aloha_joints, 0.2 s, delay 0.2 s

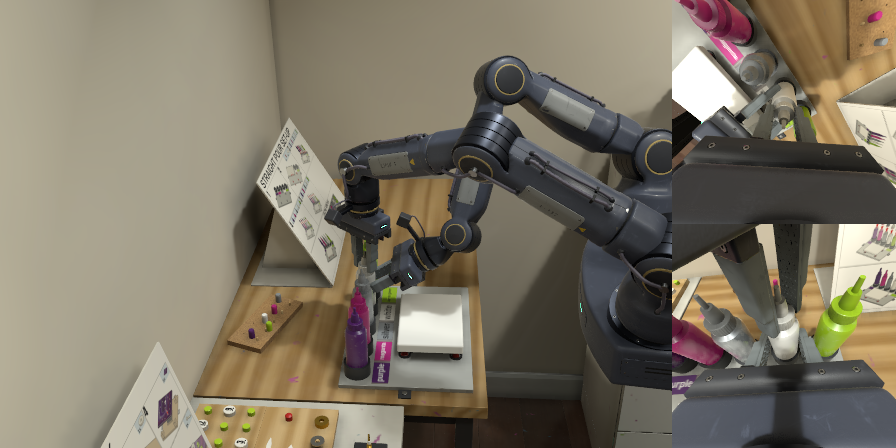R joints -19 66 5 100 34 -48 -37, 602 17 80, 84 10 -54, 12 -99 0, 40. L joints -16 66 8 55 -29 69 89, 607 17 131, 0 0 -100, 84 -54 0, 28. Torso joints 577. Base. Camera 293 1318 951, 24 -85 -48, -97 -24 -6
[-0.272, 1.148, 0.146, 0.957, -0.498, 1.211, 1.555, 0.25, -0.324, 1.159, 0.089, 1.752, 0.597, -0.846, -0.649, 0.36, 0.577, 0.000, 0.000, 0.000]

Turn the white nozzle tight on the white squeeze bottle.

[-0.209, 1.164, 0.291, 0.953, -0.632, 1.247, 0.719, 0.00, -0.322, 1.158, 0.090, 1.754, 0.592, -0.850, -0.645, 0.00, 0.577, 0.000, 0.000, 0.000]
